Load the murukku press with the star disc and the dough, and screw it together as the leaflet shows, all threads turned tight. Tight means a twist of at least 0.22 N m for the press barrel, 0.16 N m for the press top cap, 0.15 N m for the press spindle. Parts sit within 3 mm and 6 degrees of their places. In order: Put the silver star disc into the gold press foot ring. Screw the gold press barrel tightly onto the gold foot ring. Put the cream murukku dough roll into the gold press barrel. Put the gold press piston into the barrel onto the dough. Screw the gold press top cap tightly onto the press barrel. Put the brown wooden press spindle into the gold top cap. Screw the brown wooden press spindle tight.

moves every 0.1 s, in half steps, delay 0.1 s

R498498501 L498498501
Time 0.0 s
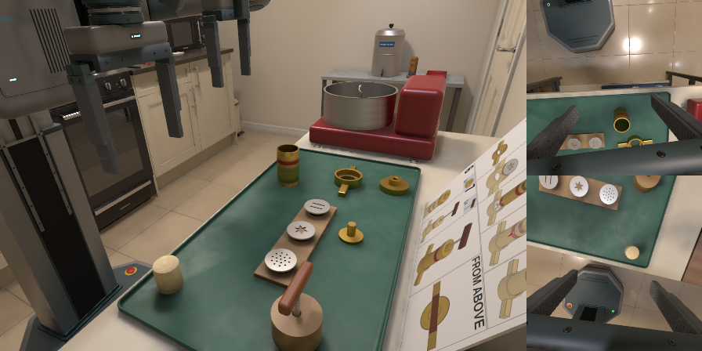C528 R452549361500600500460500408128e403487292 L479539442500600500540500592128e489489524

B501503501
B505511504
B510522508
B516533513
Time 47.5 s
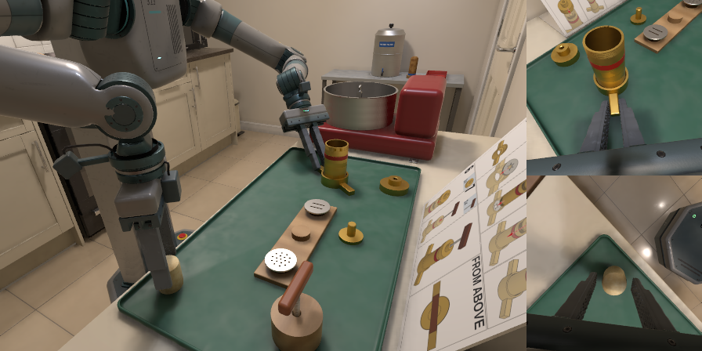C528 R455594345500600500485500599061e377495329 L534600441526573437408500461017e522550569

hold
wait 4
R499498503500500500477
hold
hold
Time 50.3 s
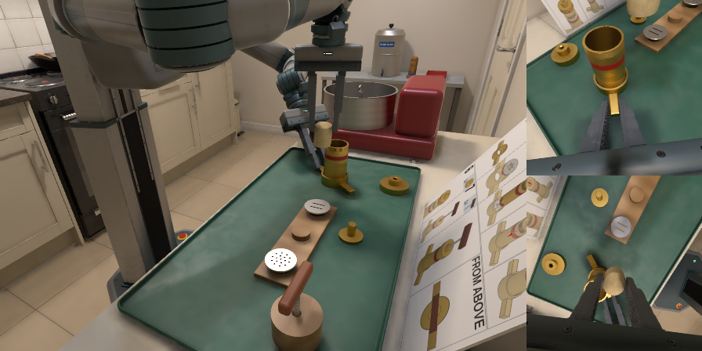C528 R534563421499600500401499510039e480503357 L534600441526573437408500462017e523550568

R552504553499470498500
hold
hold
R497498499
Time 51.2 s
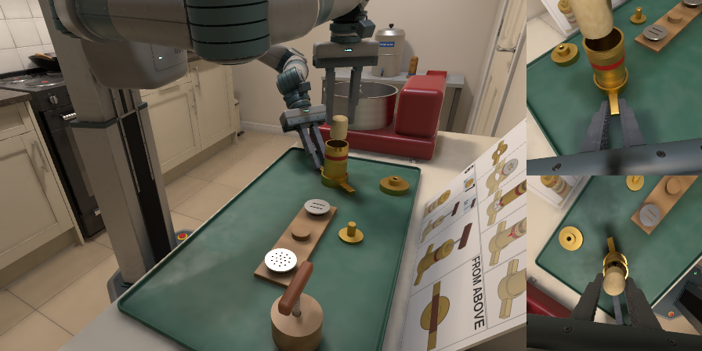C528 R540564428499600500400499497039e486504363 L534600441526573437408500462017e522550568

R495534498
R496546500e494520496
R496554501
R498552501499500498500
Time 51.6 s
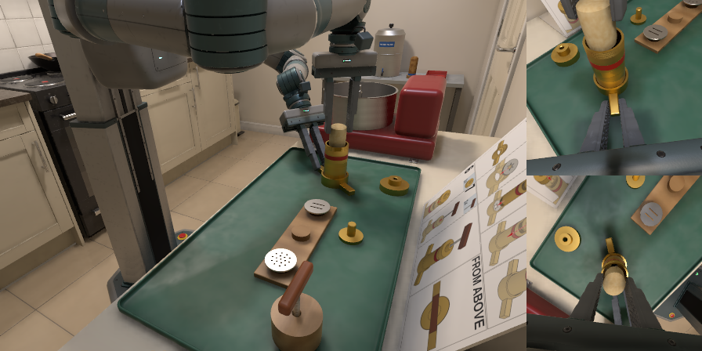C528 R540570427499600500400499497039e485506363 L534600441526573437408500462017e522550568

R499536503
R499518503
hold
hold
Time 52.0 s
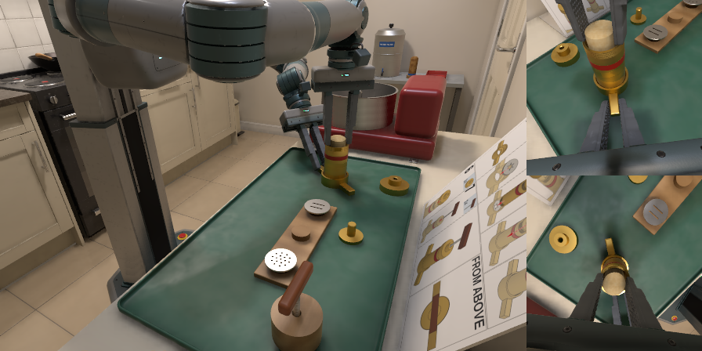C528 R540576427500600500400500497039e485509363 L534600441526573437408500462017e522550568

hold
R498498501500500500533
hold
hold
hold
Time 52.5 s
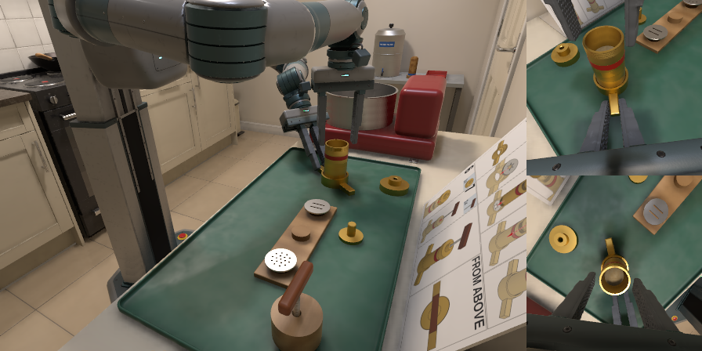C528 R540576427500600500400500497072e485509363 L534600441526573437408500461017e522550568

R497486486500496500500
R496462461500488500500
R494456421500476500500
R492474383500462500500
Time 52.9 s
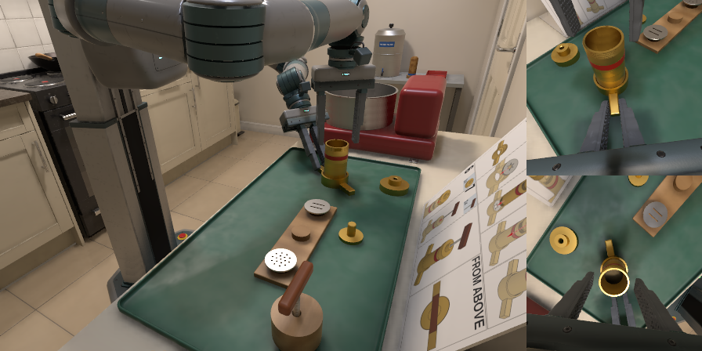C528 R540574425500600500400500495072e484508361 L534600441526573437408500462017e522550568

R489506359500454500500
R489530348500450500500
R487546349500450500500
R488558350500448500500
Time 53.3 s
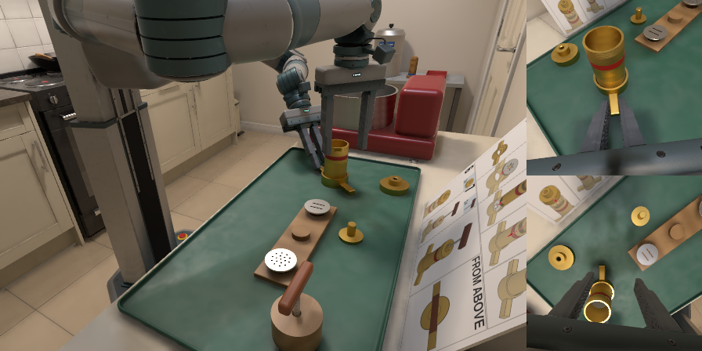C528 R539573404500600500404500471072e472507350 L534600441526573437408500461017e522550568

R490566361500448500500
R490572371497450499500
R493562402497460499500
R495538442497474499500
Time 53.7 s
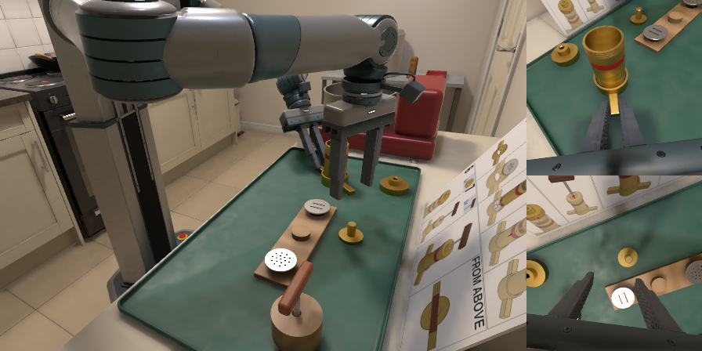C528 R537584379500600501417500444072e461510342 L534600441526573437408500461017e522550569

R498514477
hold
hold
hold
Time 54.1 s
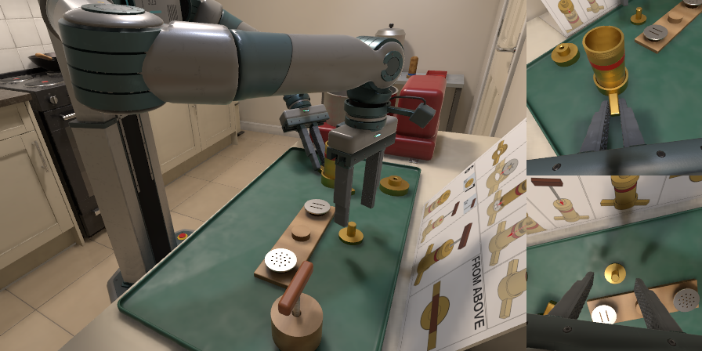C528 R537589372500600500424500435072e458512341 L534600441526573437408500461017e522550569

R496520501500502500464
R496542501
R494554502500500500500
R496546501
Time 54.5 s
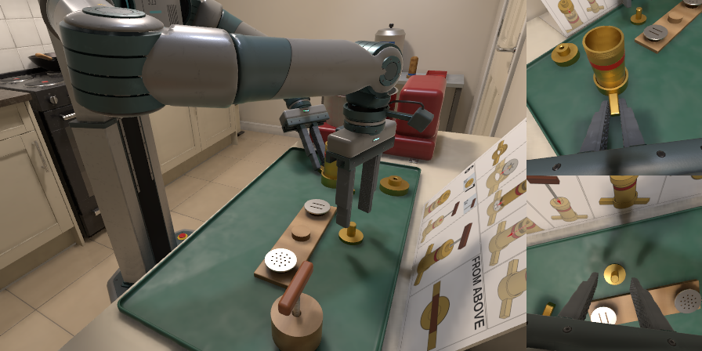C528 R537592372500600500423500436041e458513341 L534600441526573437408500461017e522550568

R496528501
R498512501
hold
hold
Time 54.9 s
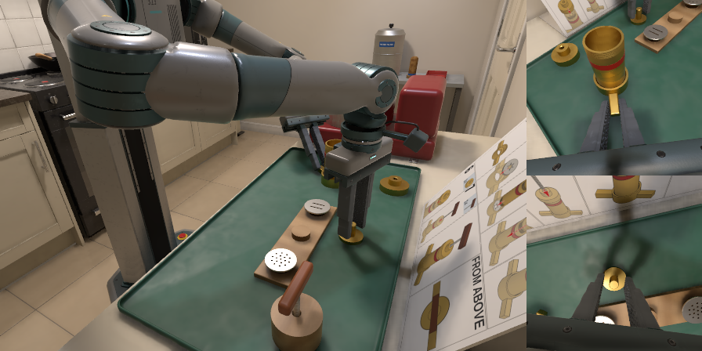C528 R536598371500600500424500435036e458516342 L534600441526573437408500461017e522550568

hold
R499498503500500500464
hold
hold
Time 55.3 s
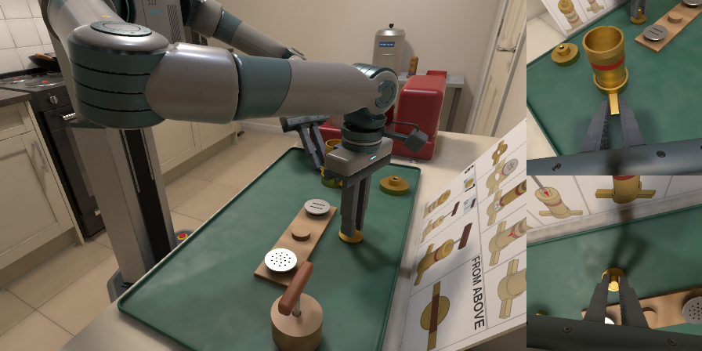C528 R536598371500600500424500435015e458516342 L534600441526573437408500461017e522550568

hold
R499476515500496500500
R502438538500488500500e517472504
R504406573500476500500e530458510
R506392607500464500500
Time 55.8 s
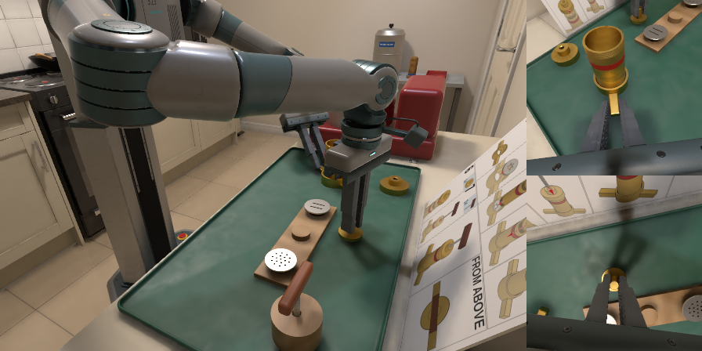C528 R536596373500600500425500434015e458515342 L534600441526573437408500461017e522550569

R507396632500454500500
R509400642500450500500
R507408647500448500500
R506420652500448500500
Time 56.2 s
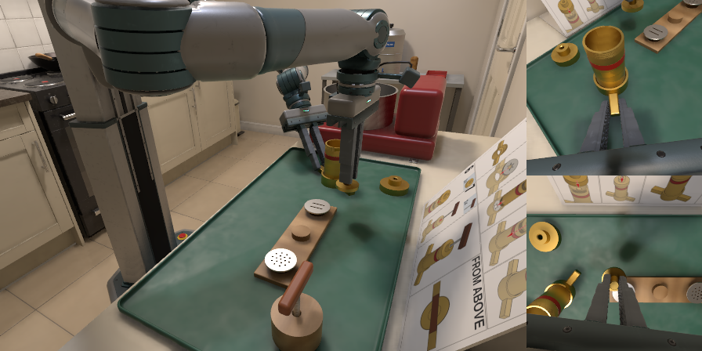C528 R538576396500600500446500416015e470506348 L534600441526573437408500461017e522550568

R507442654500448500500
R508474651500450500500
R506496624501458502500
R503504576
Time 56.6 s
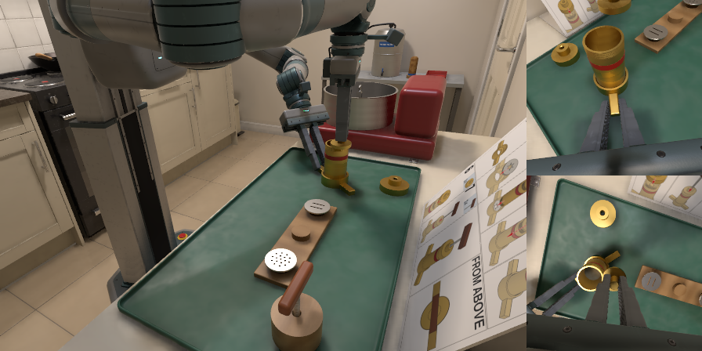C528 R539568418501600500470500405015e480504357 L534600441526573437408500461017e522550568

hold
hold
hold
hold
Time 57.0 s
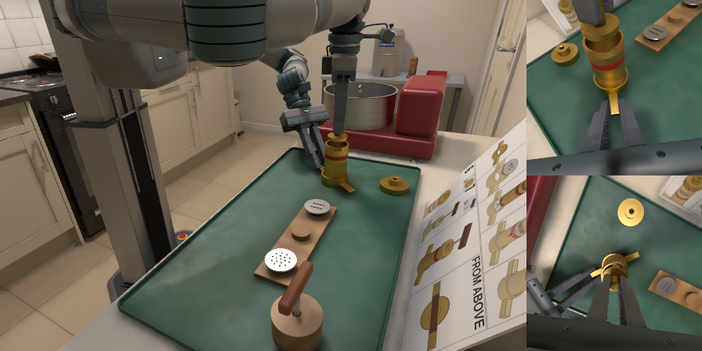C528 R540569427500600500481500402015e485504363 L534600441526573437408500461017e522550568

hold
R498504501
R496510501499500498500
R496518501e501508502
R498520501e501508502
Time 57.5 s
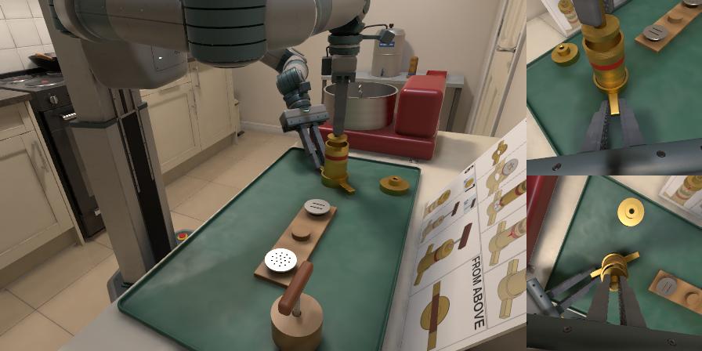C528 R540569427500600500481500402015e485505362 L534600441526573437408500461017e522550568

R498514501e504504505
hold
hold
hold
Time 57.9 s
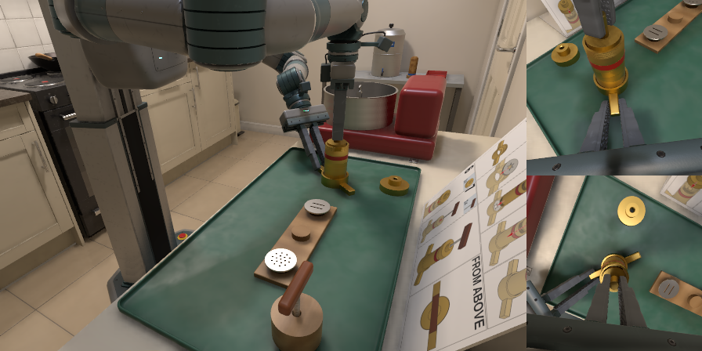C528 R540573427500600500481500402015e485506362 L534600441526573437408500461017e522550568

hold
R498522501
R498546501
R498560501
R499550503
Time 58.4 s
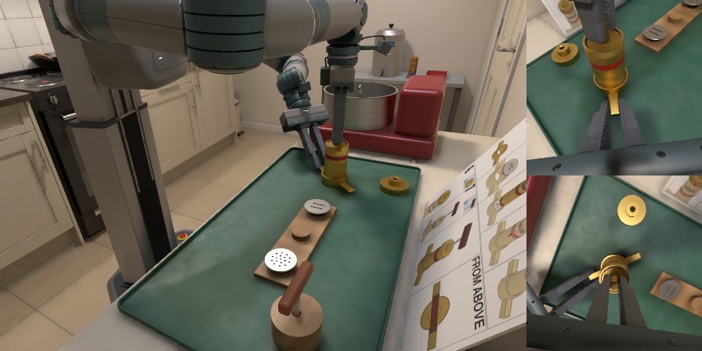C528 R540576427500600500481500402015e485507362 L534600441526573437408500461017e522550568

R499530503
hold
hold
hold
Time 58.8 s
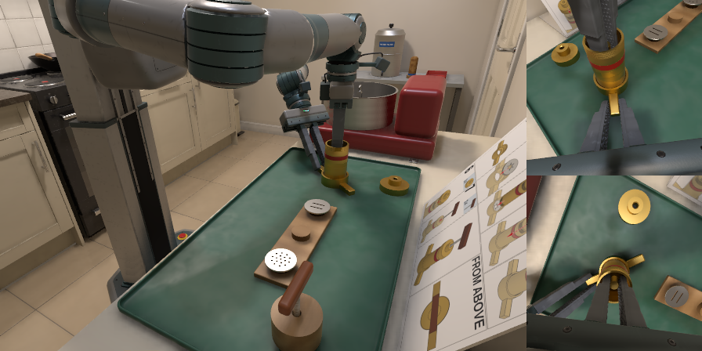C528 R540583427500600500481500402015e484511363 L534600441526573437408500461017e522550568

R498498501
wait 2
R498498501500500500510
R498498501500500500505
hold
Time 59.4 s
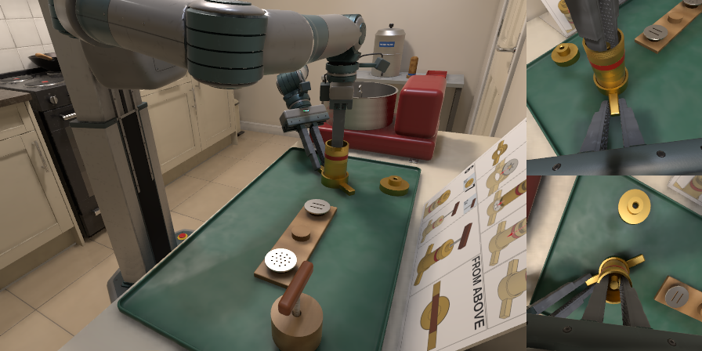C528 R540583427500600500481500402022e484511363 L534600441526573437408500461017e522550568

hold
R498492501
R498460501
R498428501
R499428503
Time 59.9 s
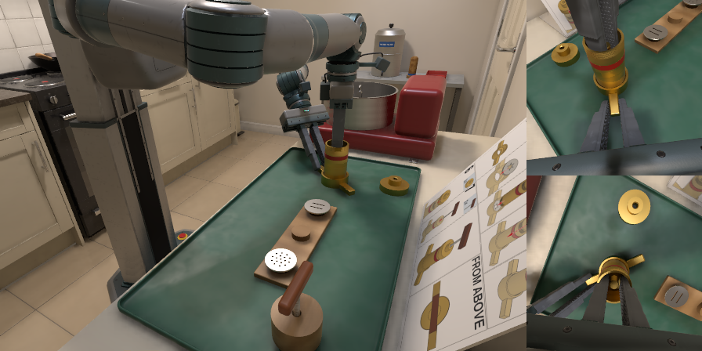C528 R540582427500600500481500402019e484511363 L534600441526573437408500461017e522550568

hold
hold
hold
R498498501
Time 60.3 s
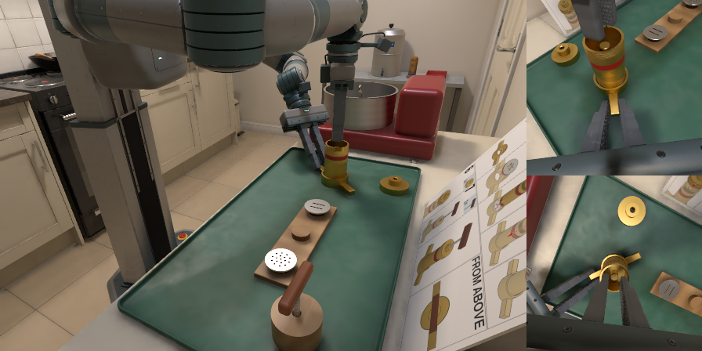C528 R540573427501600500481500402020e485506362 L534600441526573437408500461017e522550568

hold
hold
R531486491500504500540
R566476477500508500540
R604482465500512500540
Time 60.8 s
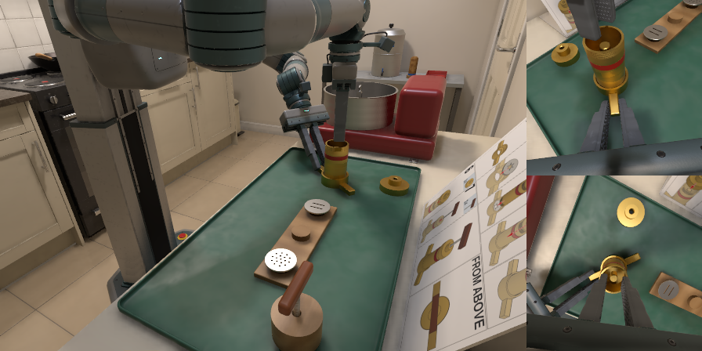C528 R542572427500600500480500402041e485506363 L534600441526573437408500461017e522550568

R621504458500514500526
R622540460500514500500
R612570462499516498500
R589596470497516499500
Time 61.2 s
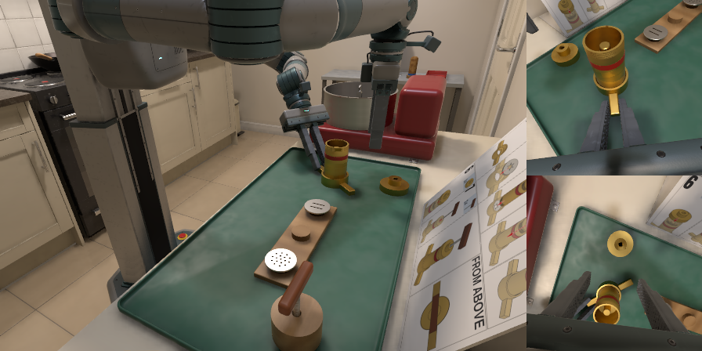C528 R562574420499600501472501404082e491505370 L534600441526573437408500461017e522550568

R568602476497514497500
R539576485
R518542491
R504512499499502496500
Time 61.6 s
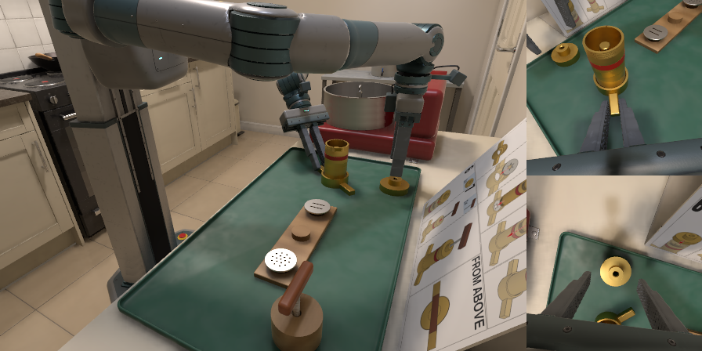C528 R573589416499600500465500406082e496513380 L534600441526573437408500461017e522550568

hold
R498498501
hold
R497514499
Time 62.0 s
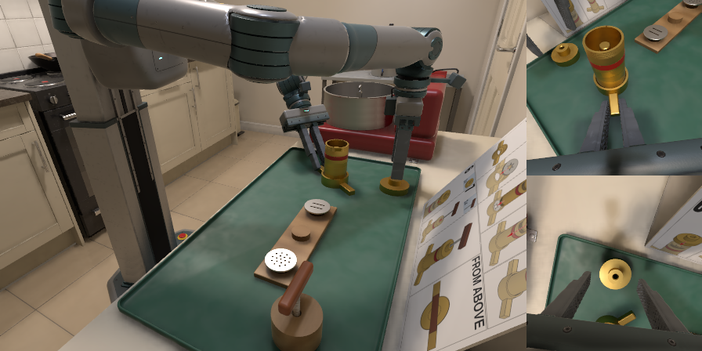C528 R573590416500600500465500406082e496513380 L534600441526573437408500461017e522550568

R499540496
R499562496
R497568499
R498552501
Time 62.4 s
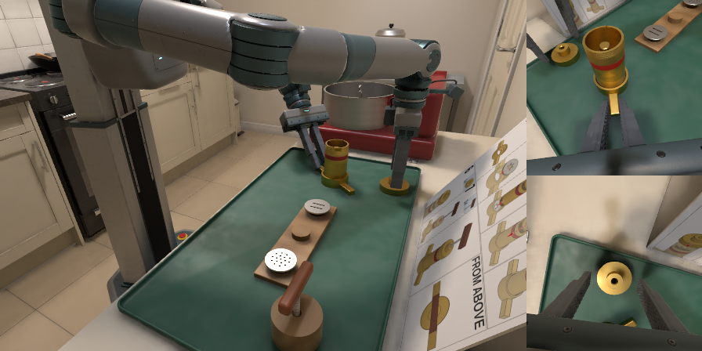C528 R573597415500600500465500406082e496516381 L534600441526573437408500461017e522550568

R496528501
hold
hold
R498498501
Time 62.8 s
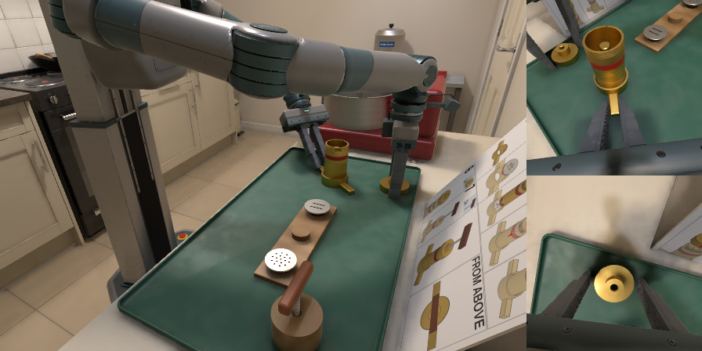C528 R573602415500600500465500406082e496520382 L534600441526573437408500461017e522550568

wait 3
R498498501500500500460
R498498501500500500460
R498498501500500500460
R498498501500500500490
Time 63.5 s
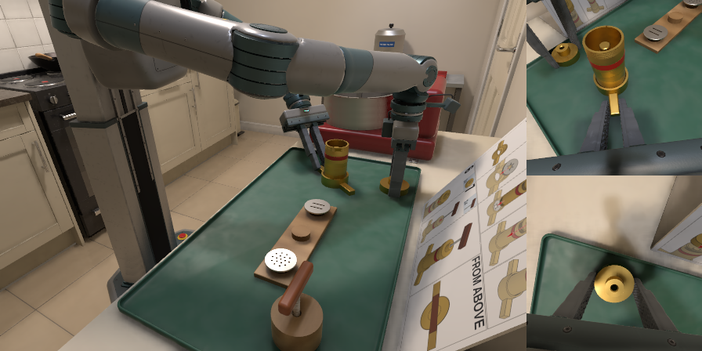C528 R573602415500600500465500406065e496520382 L534600441526573437408500461017e522550568

R494476502500494500490
R487440505500486500490
R476400509502468499500
R459374516502448499500
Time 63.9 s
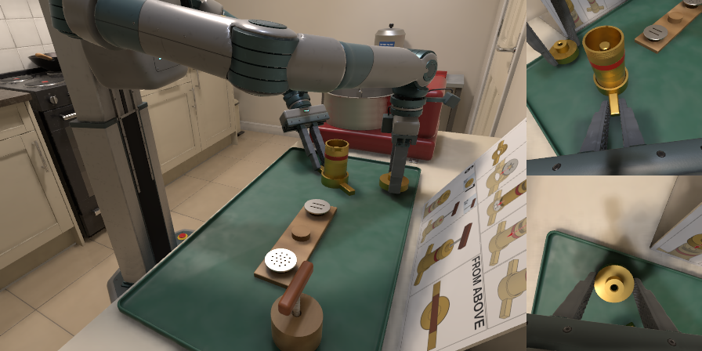C528 R573597416500600500469500405065e496519381 L534600441526573437408500461017e522550568

R444370521500432500500
R432372524500422500500
R415396530499418503500
R395430538501418502500
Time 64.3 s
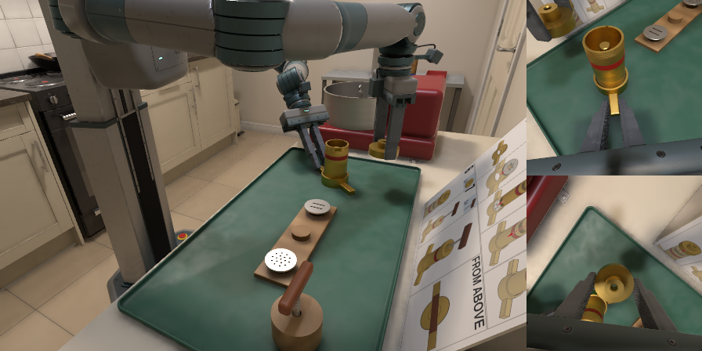C528 R564577419501600500507500400065e492508372 L534600441526573437408500461017e522550568

R380468544501418502500
R378496544501420502500
R402506535499434503500
R440508523500458504500
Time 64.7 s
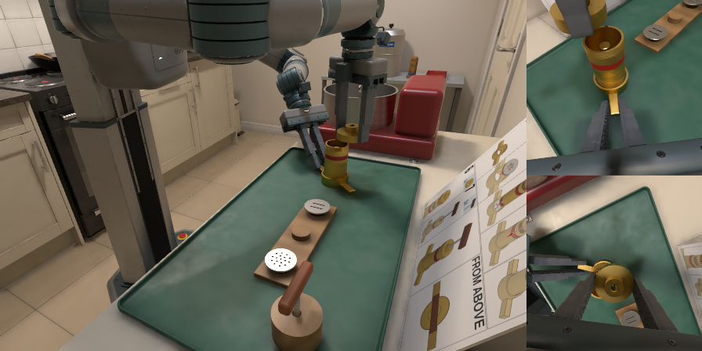C528 R545571425501600500552499415065e486504364 L534600441526573437408500461017e522550568

hold
R493500505501494502500
hold
hold
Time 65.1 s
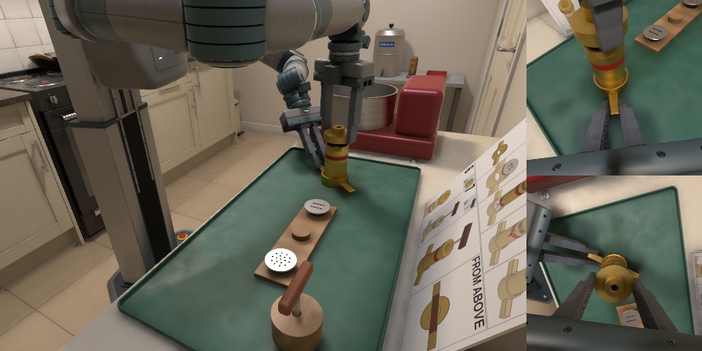C528 R540573427500600500563500422065e485505362 L534600441526573437408500461017e522550568

R497502503
R497510503
R499518503
R498520501
hold
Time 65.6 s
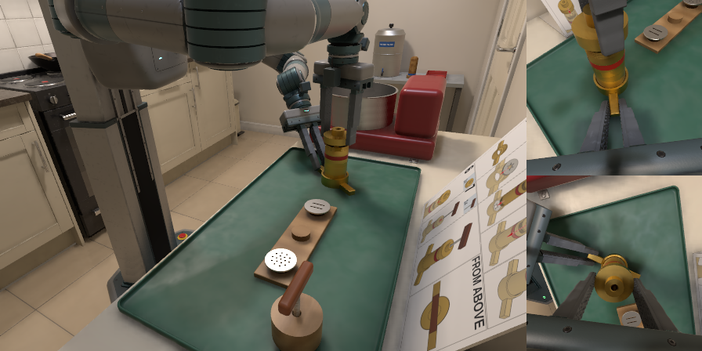C528 R540574427500600500563500422065e485506362 L534600441526573437408500461017e522550568

R498504501
hold
hold
R499500503
R497502503500508500500
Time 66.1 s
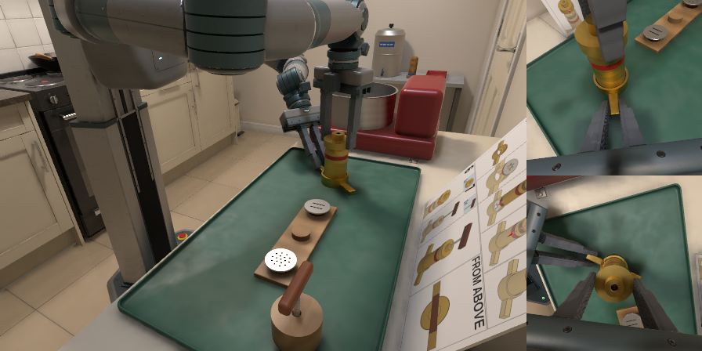C528 R540576427500600500563500422065e485507362 L534600441526573437408500461017e522550568

R496502501500548500500
R498500501500592500500
R498500501500626500500
R498500501500640500500e501506502
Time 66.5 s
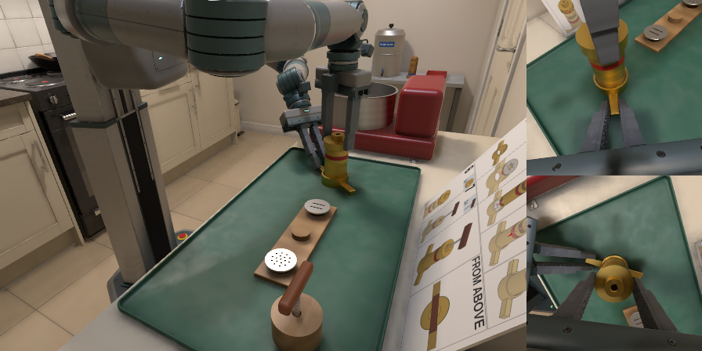C528 R540577427500600500544500410065e485508363 L534600441526573437408500461017e522550568

R498500501500644500500
R498500501500644500500
R498500501500644500500
R498500501500644500500
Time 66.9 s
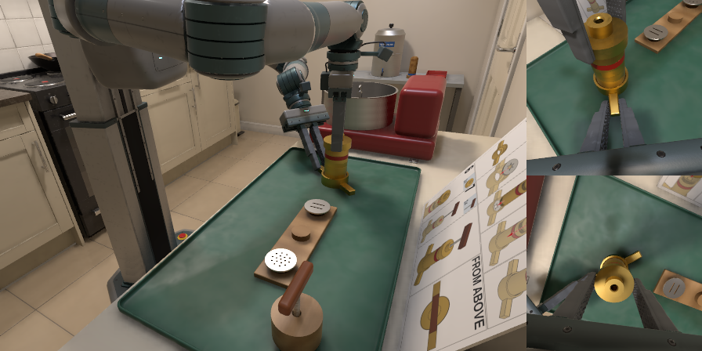C528 R540577427500600500454500411065e485509363 L534600441526573437408500461017e522550568

R498500501500644500500
R498500501500644500500
R499500503500644500500
R499500503500644500500
